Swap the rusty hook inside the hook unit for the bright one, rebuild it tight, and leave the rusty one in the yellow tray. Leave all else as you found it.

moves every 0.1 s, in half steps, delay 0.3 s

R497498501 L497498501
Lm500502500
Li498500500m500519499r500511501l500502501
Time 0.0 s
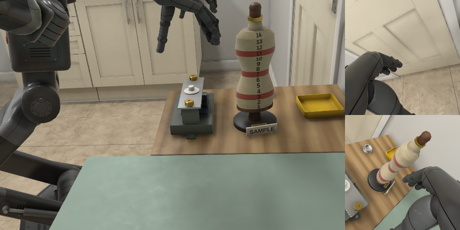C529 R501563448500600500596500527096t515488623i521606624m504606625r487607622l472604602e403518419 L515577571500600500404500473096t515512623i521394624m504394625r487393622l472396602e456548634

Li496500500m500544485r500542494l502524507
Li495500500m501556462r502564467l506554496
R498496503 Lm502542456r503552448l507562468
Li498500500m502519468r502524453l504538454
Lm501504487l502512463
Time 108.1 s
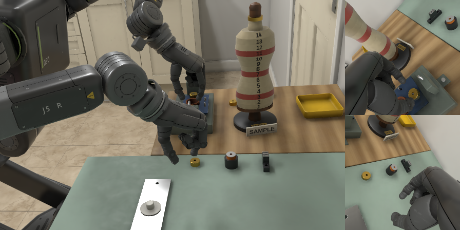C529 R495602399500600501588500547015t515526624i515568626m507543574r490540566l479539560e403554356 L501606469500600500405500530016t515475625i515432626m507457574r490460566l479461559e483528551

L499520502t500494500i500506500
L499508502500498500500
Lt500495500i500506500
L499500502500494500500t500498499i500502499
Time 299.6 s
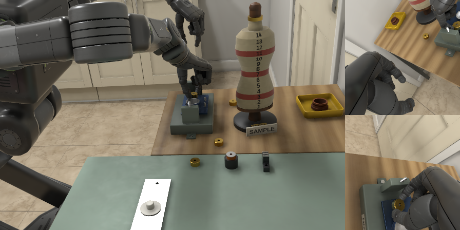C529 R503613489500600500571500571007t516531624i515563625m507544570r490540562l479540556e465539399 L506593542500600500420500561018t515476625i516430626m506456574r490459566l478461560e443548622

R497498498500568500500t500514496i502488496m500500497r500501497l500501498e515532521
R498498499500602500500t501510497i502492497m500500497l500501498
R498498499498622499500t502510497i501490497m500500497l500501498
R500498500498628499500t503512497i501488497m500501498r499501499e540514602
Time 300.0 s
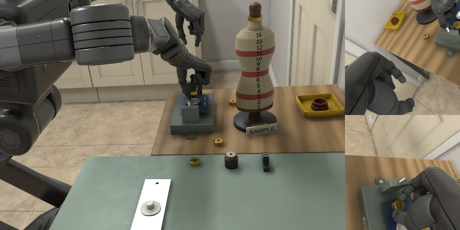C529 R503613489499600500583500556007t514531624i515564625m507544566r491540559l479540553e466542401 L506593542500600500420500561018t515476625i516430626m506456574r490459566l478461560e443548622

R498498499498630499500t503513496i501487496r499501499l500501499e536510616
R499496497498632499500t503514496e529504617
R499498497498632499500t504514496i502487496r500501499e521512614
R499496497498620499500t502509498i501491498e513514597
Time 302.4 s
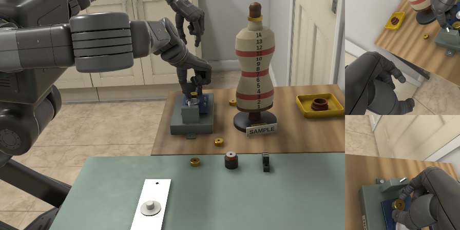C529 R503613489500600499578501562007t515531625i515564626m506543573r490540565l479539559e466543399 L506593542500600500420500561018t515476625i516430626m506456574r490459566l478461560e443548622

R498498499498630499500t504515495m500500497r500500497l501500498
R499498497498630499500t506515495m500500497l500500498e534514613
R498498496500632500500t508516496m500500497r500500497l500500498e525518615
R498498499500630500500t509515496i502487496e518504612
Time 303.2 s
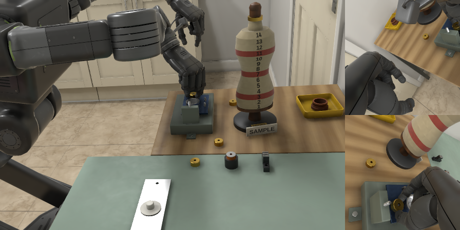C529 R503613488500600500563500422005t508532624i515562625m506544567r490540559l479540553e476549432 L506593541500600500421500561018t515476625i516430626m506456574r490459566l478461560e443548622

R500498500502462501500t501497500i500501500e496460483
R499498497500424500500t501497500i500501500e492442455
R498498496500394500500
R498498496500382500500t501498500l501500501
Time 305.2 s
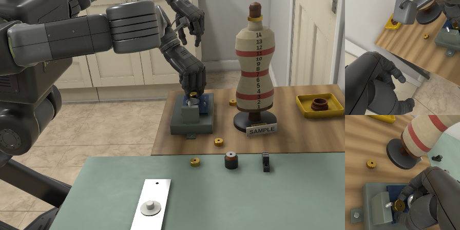C529 R504613489500600500563500422007t510531624i516563626m507544569r490540561l479539555e476548433 L506593542500600500420500561018t515476625i516430626m506456574r490459566l478461560e443548622

Rt501497500i501501500
Ri500502500
hold
R498498499500496500500i500502499
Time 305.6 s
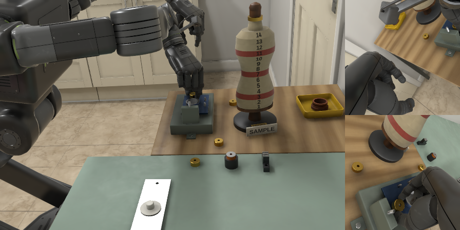C529 R503613489500600500551500414011t510529624i516565626m507544571r490540563l479539557e476550435 L506593542500600500420500561018t515476625i516430626m506456574r490459566l478461560e443548622

R498498499500478500500t500499500
R500498500500454500500e497466479
R499498497500424500500
R499496497500408500500t504503500i499499500m500500503r500501503l500500503
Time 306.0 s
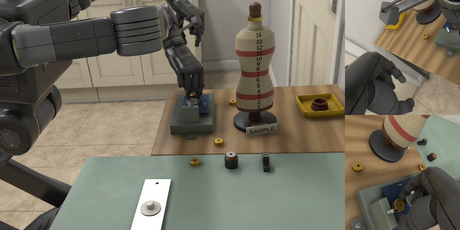C529 R503613489500600500555500417013t511527624i516567625m507544571r490540563l479539557e476549435 L506593542500600500420500561018t515476625i516430626m506456574r490459566l478461560e443548622

R497498498500424500500t504505501i499498501
R497496498500456500500i499497500
R498498499500488500500t502499500i500496500r500500501
R498498499500512500500i501494500
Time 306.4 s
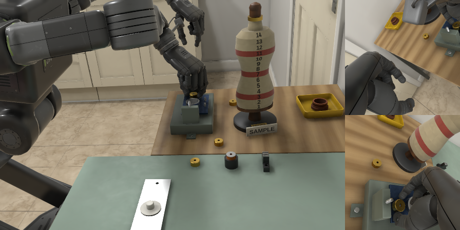C529 R503613489500600499589500454011t513529624i515567625m507544573r490540565l479539559e474543425 L506593542500600500420500561018t515476625i516430626m506456574r490459566l478461560e443548622

R500498500501542498500t501508498i501495499
R498498499501568498500t502517496i502488496m500500497r500500497l501500498
R497498501500586500500t502525492i503480492e509522565
R498498499500582500500i503479492m500500497r500500497l501500497e507534556
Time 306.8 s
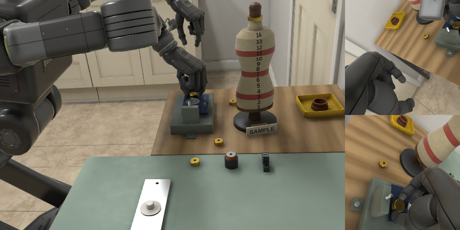C529 R504613489500600499587500451010t515529624i516563626m507544574r490540566l478539560e475544426 L506593542500600500420500561018t515476625i516430626m506456574r490459566l478461560e443548622

R498498499500556500500t504523492m500500497r500500497l501500497
Rm500500497r500500497
Rt506523492m500500497r500500497l500500498
Rm500500497r500500497l500500498
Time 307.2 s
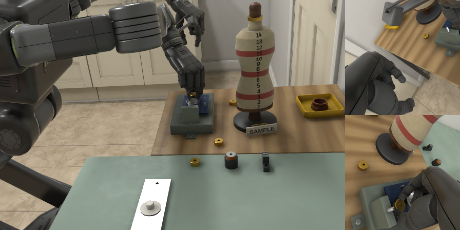C529 R504613489500600500553500415007t513532624i515563625m507544571r490540563l479539557e476550435 L506593542500600500420500561018t515476625i516430626m506456574r490459566l478461560e443548622

Rt505522492i504480492
Rt502511497i502490497m500500499r500500499
R498498496500496500500t499500500i499500500m500500502r500500502l500500501
R498498496500492500500t499499500i499501500m500500502r500500502
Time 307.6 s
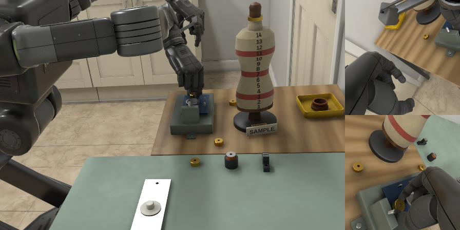C529 R503613489500600500552500414007t514532624i515563625m507544567r490540559l479539554e476550436 L506593542500600500421500561018t515476625i516430626m506456574r490459566l478461560e443548622

R498498496500488500500t499498500i499501500
R498498499500460500500t499498500i500502500e497472479
R498498499500420500500e492452453
R498498496500386500500
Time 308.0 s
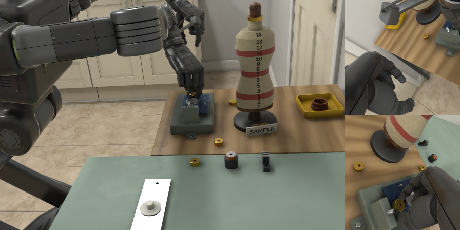C529 R503613489500600500555500417010t514529625i515565625m507544568r490540561l479539555e476550435 L506593542500600500420500561018t515476625i516430626m506456574r490459566l478461560e443548622

R497498498500374500500
R497498498502372501500t500499500i500499500m500500501r500500501l501500501
R498498499502370501500t501501500m499499504r500500503l500500503
R498498499503394499500t501506500i500495500m499499506r500500505l500500505
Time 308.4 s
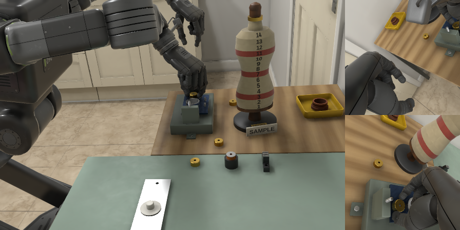C529 R503613489500600499593500464012t513528625i515566625m507544568r490540561l479539555e474542422 L506593542500600500420500561018t515476625i516430626m506456574r490459566l478461560e443548622

R498498499501432498500e480500445
R498498499501474498500t501501500i500497500l500500502
R498498499500502500500t501506498i501494498m500501500r500501500
R498498499502540501500t501511496i502489496m500500497r500500497l500500497
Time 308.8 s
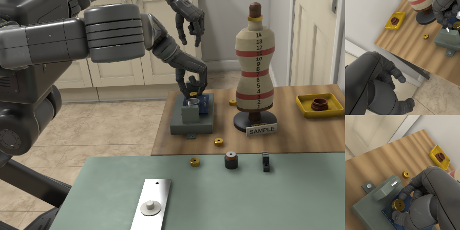C529 R503613489500600499595500531009t514530625i515565626m506543574r490540565l479539559e469542406 L506593541500600500420500561018t515476625i516430626m506456574r490459566l478461560e443548622

R498498499502582501500t501516495i502486495l501500497e524504567
R498498499501616498500m500500497r500500497
R498496499498630499500m500500497r500500497l501501497e532510616
R498496499498630499500t505514496m500500497
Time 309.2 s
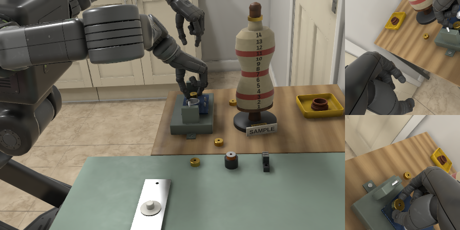C529 R503613489499600500599501512007t514531624i515563625m506543572r491540564l479539558e470543409 L506593542500600500420500561018t515476625i516430626m506456574r490459566l478461560e443548622

R497496501500630500500i502488497l500500498e517526605
R499496502498606499500t505506499i501495499m500500499l500499500
R498496503498568499500t502499500i500501500m500500502r500500501l500500501e506532551
R500496504498532499500t503497501i500502500m500500502l500500502
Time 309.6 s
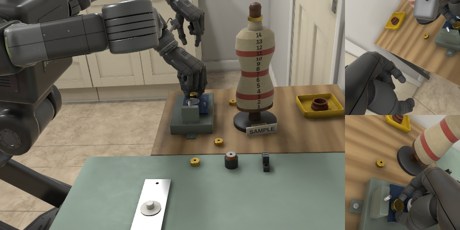C529 R503613488499600500576500435005t508533623i515562625m506543569r491540561l479540555e475546429 L506593542500600500421500561018t515476625i516430626m506456574r490459566l478461560e443548622

R500498500500512500500t502497501i499502500
Rt501498500i500501500
hold
hold
